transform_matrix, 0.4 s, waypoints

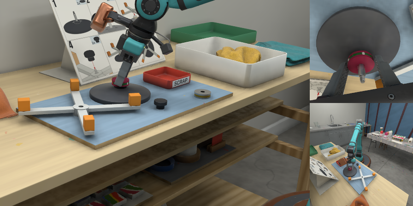R 697 1 64, 34 0 -94, 0 100 0, 51. Camera 456 1260 466, 11 -93 -34, -99 -13 5
matrix: -0.939 0.001 0.343 0.697 0.002 1.000 0.002 0.001 -0.343 0.003 -0.939 0.064; gripper: 0.051

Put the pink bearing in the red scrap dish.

matrix: -0.940 0.002 0.341 0.697 0.002 1.000 0.001 0.001 -0.341 0.002 -0.940 0.074; gripper: 0.038
